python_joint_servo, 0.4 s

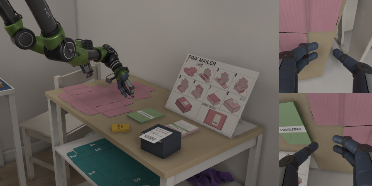R joints -21 21 60 -53 -93 -54, 608 -160 877, 29 -23 -93, 12 97 -20, 29, tips 0 -24 145, 12 23 146, -12 23 146. L joints -8 19 62 -59 -79 -65, 634 282 878, 31 26 -91, -3 96 26, 29, tips 0 24 145, 12 -23 146, -12 -23 146. Torso joints 756. Base. Camera -410 -1415 1481, 61 71 -35, 76 -65 0
right.servo_j([-0.366, 0.373, 1.042, -0.923, -1.631, -0.944])
right.gripper.move(0.029)
right.move_thumb(0.000, -0.024, 0.145)
right.move_index(0.012, 0.023, 0.146)
right.move_middle(-0.012, 0.023, 0.146)
left.servo_j([-0.134, 0.328, 1.089, -1.028, -1.379, -1.134])
left.gripper.move(0.029)
left.move_thumb(0.000, 0.024, 0.145)
left.move_index(0.012, -0.023, 0.146)
left.move_middle(-0.012, -0.023, 0.146)
torso.move(0.756)
base.move(0.000, 0.000, 0.000)

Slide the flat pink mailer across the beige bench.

right.servo_j([-0.351, 0.546, 0.590, -0.934, -1.447, -0.726])
left.servo_j([-0.129, 0.480, 0.684, -1.084, -1.255, -0.905])
left.gripper.move(0.030)
